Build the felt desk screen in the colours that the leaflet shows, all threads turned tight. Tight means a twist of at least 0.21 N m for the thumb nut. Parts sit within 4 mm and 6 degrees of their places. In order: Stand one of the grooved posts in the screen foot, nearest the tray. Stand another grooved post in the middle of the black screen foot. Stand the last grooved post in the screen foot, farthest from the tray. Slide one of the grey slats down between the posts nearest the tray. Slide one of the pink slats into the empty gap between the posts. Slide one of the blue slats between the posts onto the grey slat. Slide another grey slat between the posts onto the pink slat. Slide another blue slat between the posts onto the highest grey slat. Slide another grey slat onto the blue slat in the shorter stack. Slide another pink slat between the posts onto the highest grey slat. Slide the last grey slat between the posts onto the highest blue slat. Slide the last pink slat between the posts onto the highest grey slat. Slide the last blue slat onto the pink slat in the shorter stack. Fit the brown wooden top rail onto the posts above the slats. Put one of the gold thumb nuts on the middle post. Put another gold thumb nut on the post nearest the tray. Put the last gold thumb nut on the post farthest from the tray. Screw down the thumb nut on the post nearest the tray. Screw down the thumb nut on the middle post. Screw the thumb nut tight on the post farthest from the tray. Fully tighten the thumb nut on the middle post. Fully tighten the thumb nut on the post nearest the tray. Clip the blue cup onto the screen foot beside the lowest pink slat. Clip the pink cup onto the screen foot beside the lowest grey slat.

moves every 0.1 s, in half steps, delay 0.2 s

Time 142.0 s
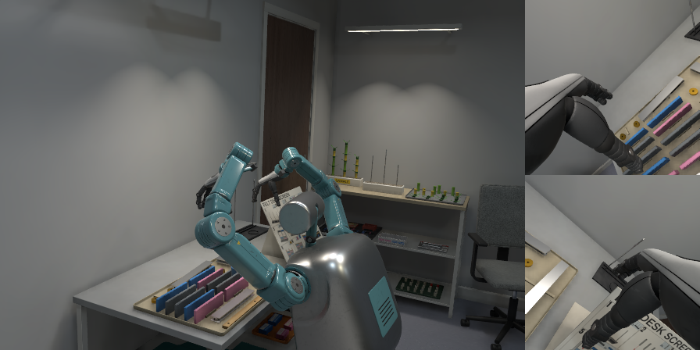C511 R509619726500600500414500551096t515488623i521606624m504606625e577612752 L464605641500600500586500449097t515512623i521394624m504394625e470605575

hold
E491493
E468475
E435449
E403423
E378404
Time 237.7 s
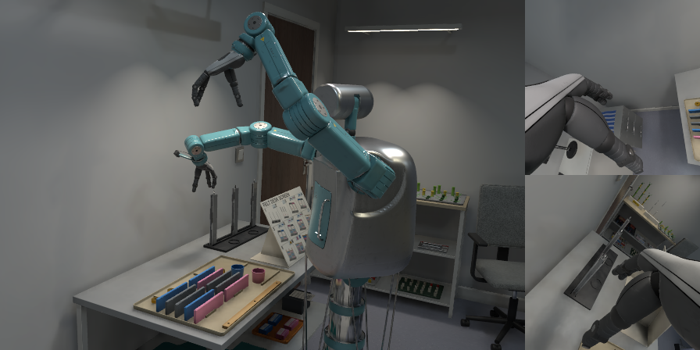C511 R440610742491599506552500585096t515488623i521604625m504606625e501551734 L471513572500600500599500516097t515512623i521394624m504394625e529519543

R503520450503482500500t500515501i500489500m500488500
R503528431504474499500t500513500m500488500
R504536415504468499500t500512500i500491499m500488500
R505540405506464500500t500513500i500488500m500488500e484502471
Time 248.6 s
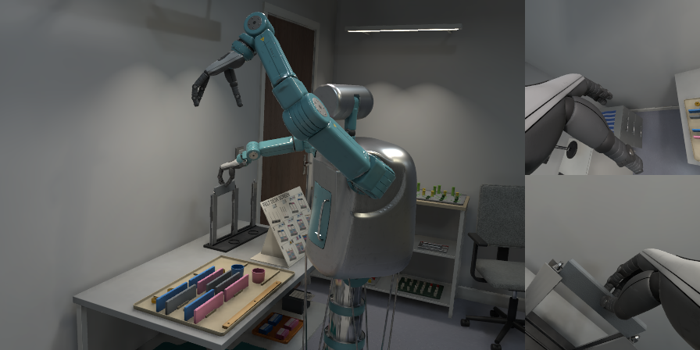C511 R460618794482598509411480542004t516539623i522558624m504557623e560559770 L471513572500600500599500516097t515512623i521394624m504394625e529519543

R504520504496500501500
R501516501
hold
R500500500
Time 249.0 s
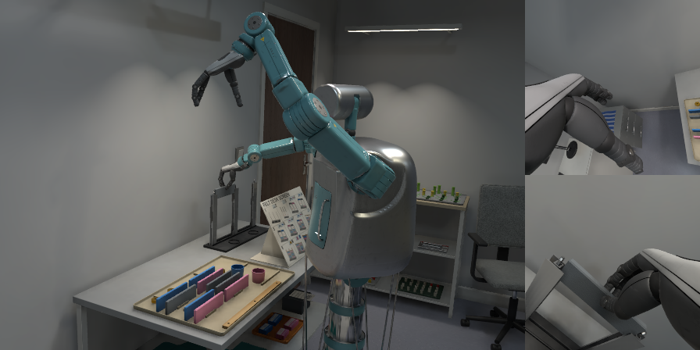C511 R460621794481598506411480542004t516539623i522558624m504557623e560560770 L471513572500600500599500516097t515512623i521394624m504394625e529519543

hold
R500502500
R500514500
R500530500
R500554500
R500576500
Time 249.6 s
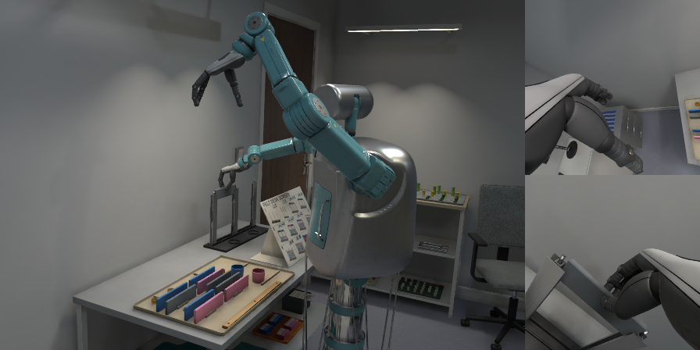C511 R460624794481598506411480542004t516539623i522558624m504557623e559560770 L471513572500600500599500516097t515512623i521394624m504394625e529519543

R500594500
R499600501
R500596500
R500586500
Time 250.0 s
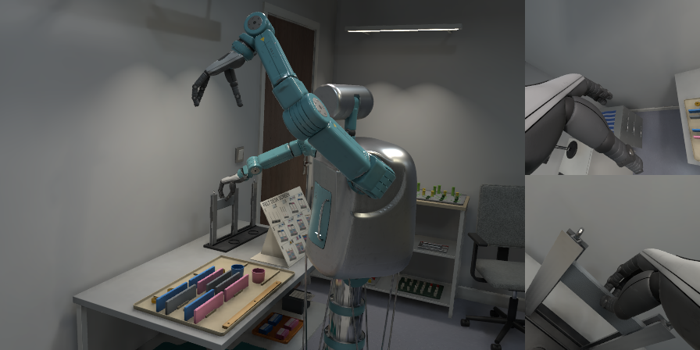C511 R460642794481598506411480542004t516539623i522558624m504557623e552564769 L471513572500600500599500516097t515512623i521394624m504394625e529519543

R499578501
R499578501
R500578500
R500568500
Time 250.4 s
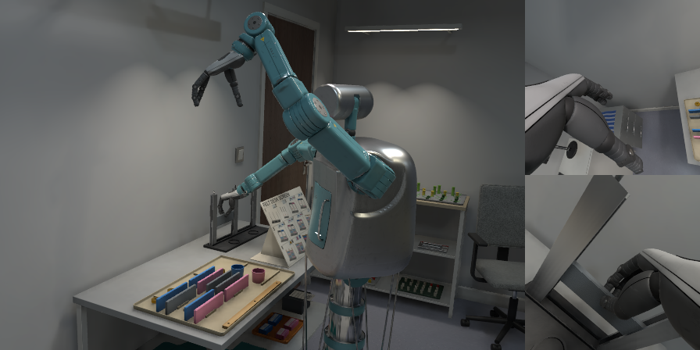C511 R460658794481598506411481542004t516539623i522558624m504557623e543571766 L471513572500600500599500516097t515512623i521394624m504394625e529519543

R500554500
R500540500
R500528500
R500516500
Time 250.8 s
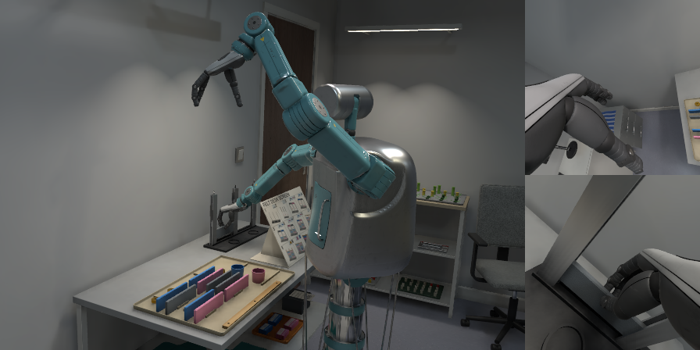C511 R460672794481598506411481542004t516539623i522558624m504557623e539580763 L471513572500600500599500516097t515512623i521394624m504394625e529519543

hold
hold
hold
hold
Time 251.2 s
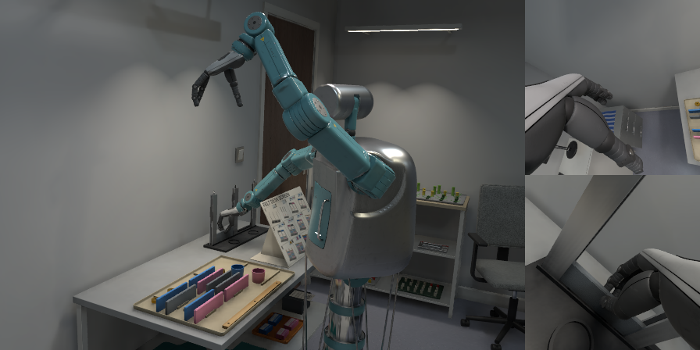C511 R460675794481598506411480542004t516539623i522558624m504557623e539583763 L471513572500600500599500516097t515512623i521394624m504394625e529519543

Rt501512496i499494498m500495498
Rt500505498i500498499m500498499
Rt500499500i500501500m500501500
Rt500499500
Rt500498500i500502500m500502500
Rt500498500i500502500m500502500
Rt500494500i500506500m500506500
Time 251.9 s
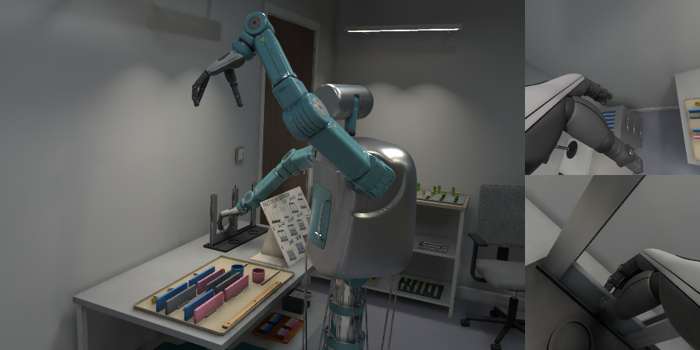C511 R460674794481598506411480542008t516536623i522560624m503558624e539582763 L471513572500600500599500516097t515512623i521394624m504394625e529519543

Rt499491501i500508501m500509501
Rt499491501
Rm501505501
Rt500496501m501503501
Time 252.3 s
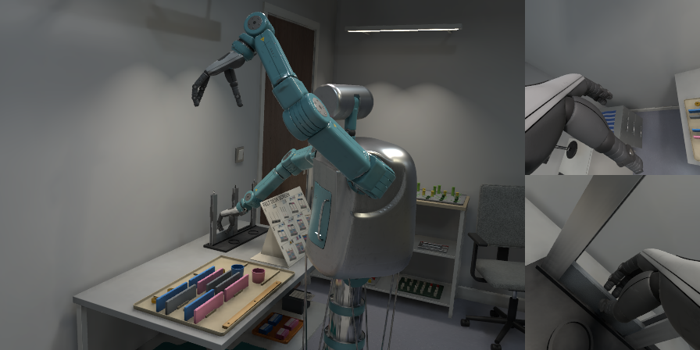C511 R460674794481598506411480542023t515528624i522567625m503566624e539582763 L471513572500600500599500516097t515512623i521394624m504394625e529519543

hold
Ri499501500
R500488500
R500472500
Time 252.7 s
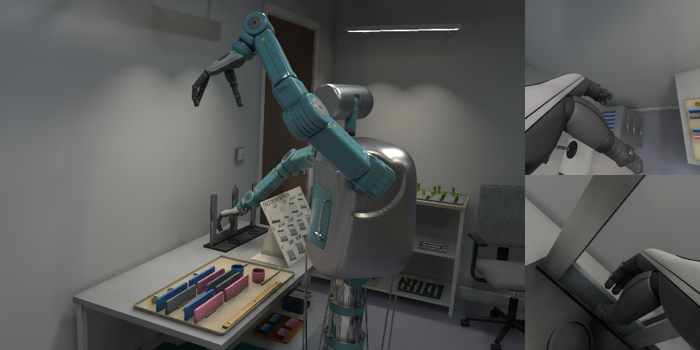C511 R460674794481598506411480542029t515524625i521569625m504569625e539582763 L471513572500600500599500516097t515512623i521394624m504394625e529519543

R501448499
R506432497
R527434487
R549448472
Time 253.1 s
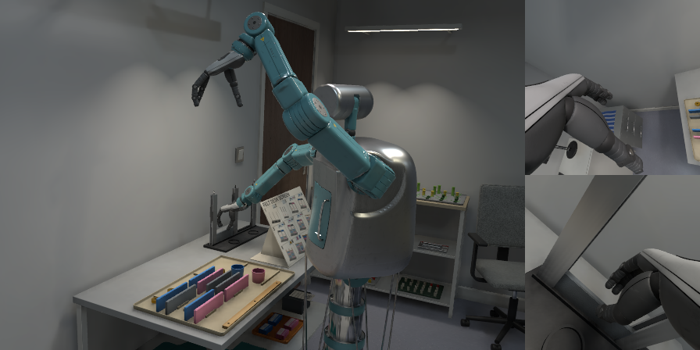C511 R460664794481598507411480542030t515524625i521569625m504569625e541573766 L471513572500600500599500516097t515512623i521394624m504394625e529519543

R547450465
R528446463
R491434469
R461424480e514482503
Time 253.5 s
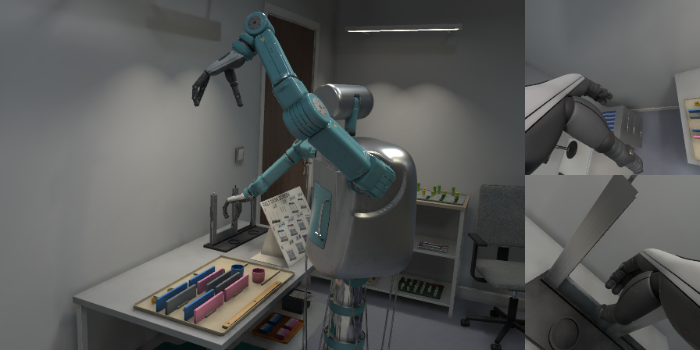C511 R469653787481598507412480542030t515524625i521569625m504569625e553563769 L472513572500600500599500516097t515512623i521394624m504394625e529519543

R463410495
R478398509
R503394514
R521394512
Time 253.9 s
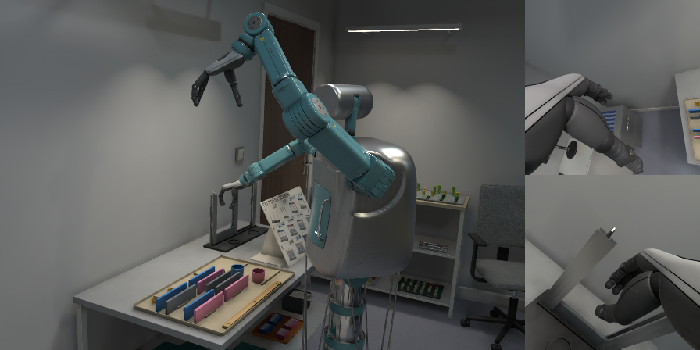C511 R462631786481598507412480542030t515524625i521569625m504569625e557558769 L471513572500600500599500516097t515512623i521394624m504394625e529519543

R535406506
R545422499
R540446496
R528466497e534484494
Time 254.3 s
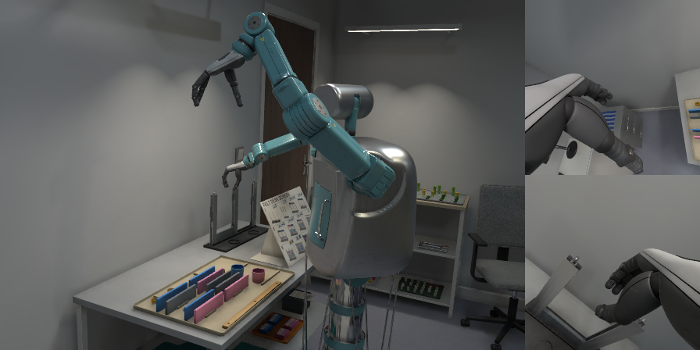C511 R470612787481598507412480542030t515524625i521569625m504569625e568547768 L471513572500600500599500516097t515512623i521394624m504394625e529519543

R516484498e520494497
hold
hold
hold
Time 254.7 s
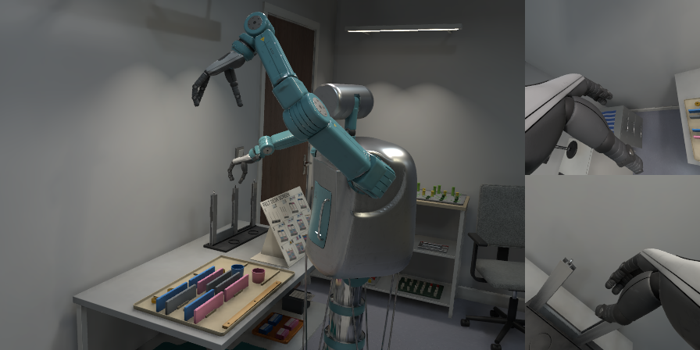C511 R473609787481598507411480542030t515524625i521569625m504569625e573544767 L471513572500600500599500516097t515512623i521394624m504394625e529519543

hold
B494499491
B484497474
B474495456
B468495446
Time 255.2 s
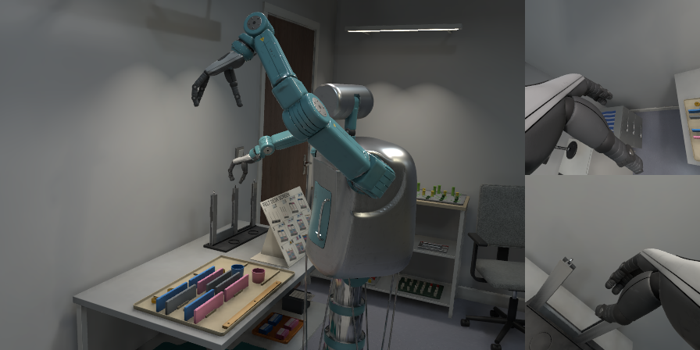C511 R477609789482598507412480544030t515524625i521569625m504569625e580544768 L471513574501600500599499514097t515512623i521394624m504394625e529519546

B467495446
B472495454
B481497469
hold
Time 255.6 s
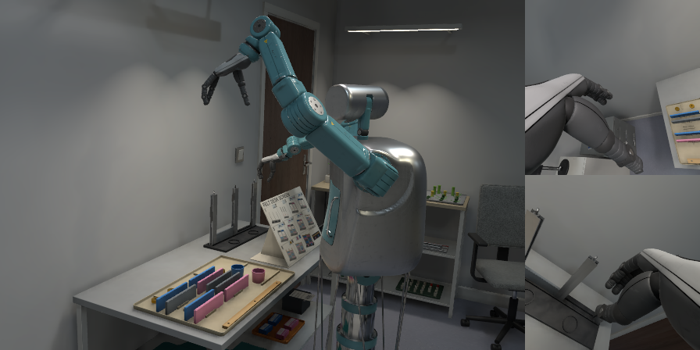C511 R517609808482598510420480557030t515524625i521569625m504569625e614544771 L478513598500600500600500498097t515512623i521394624m504394625e529519559

hold
hold
hold
hold
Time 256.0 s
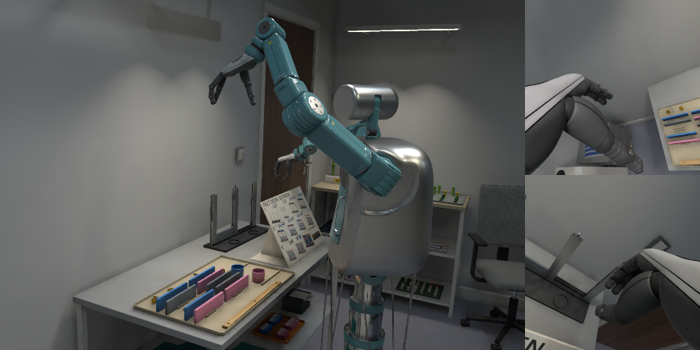C511 R526609811483598510422480560030t515524625i521569625m504569625e619544771 L478513602500600500600500494097t515512623i521394624m504394625e529519561

hold
hold
hold
hold
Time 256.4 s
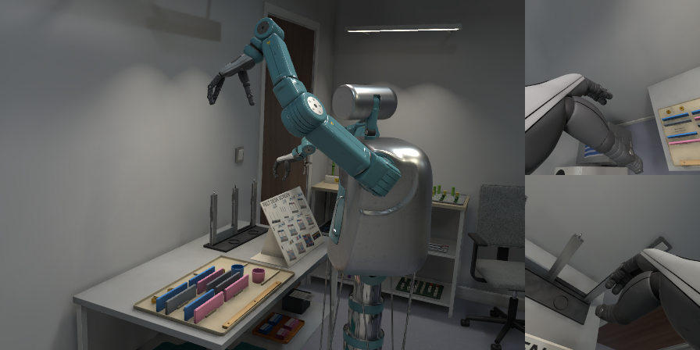C511 R526609811483598510422480560030t515524625i521569625m504569625e619544771 L479513602500600500600500494097t515512623i521394624m504394625e529519561

hold
R493502489t500505500i500498500m500497500
R481506474i500496500m500495500
R467510451500498500500
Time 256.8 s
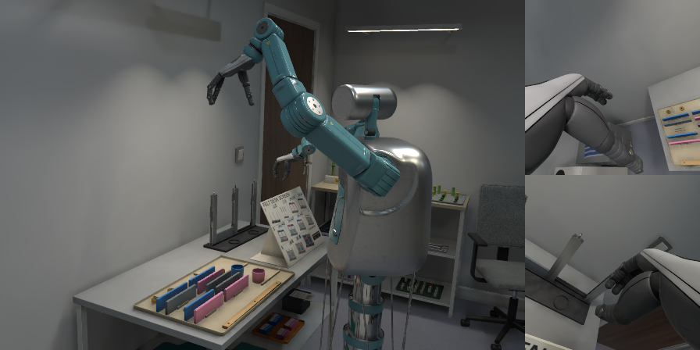C511 R525609810483598510422480560029t515525625i521569625m504569625e619544771 L479513602500600500600500494097t515512623i521394624m504394625e529519561

R455514432500496500500i500496500
R444516419t500506498m500499499
R438518410500496500500t500501500i500499500m500499500
R438518406
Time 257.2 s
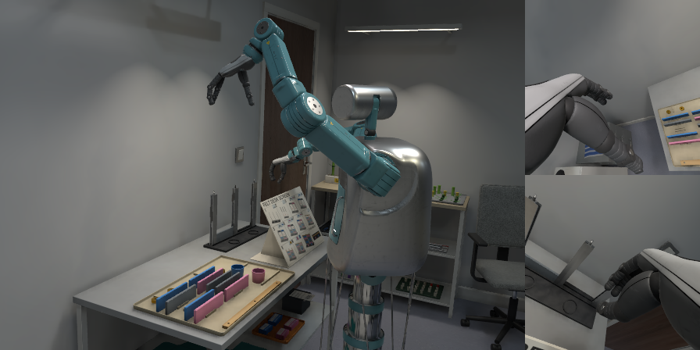C511 R516612797483598510421480559019t515530624i521564625m504564625e614549773 L479513602500600500600500494097t515512623i521394624m504394625e529519561

R443518406500496500500
R447520404500496500500
R448522402502496501500
R451524400503496499500
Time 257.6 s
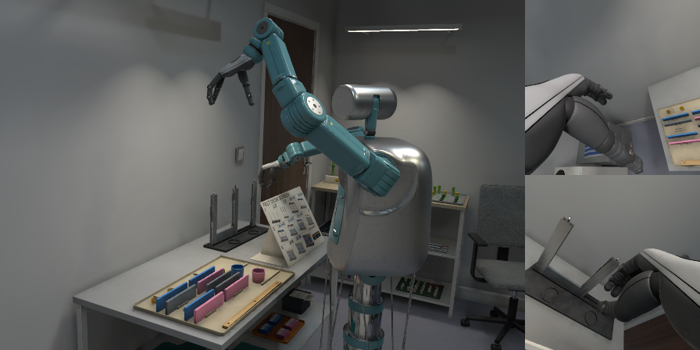C511 R505615780483598510420480557019t515530625i521564625m504564625e601557777 L478513602500600500600500494097t515512623i521394624m504394625e529519561

R456526400501496498500
R460526398500496500500
R462526397500496500500
R465528396500496500500e414550475
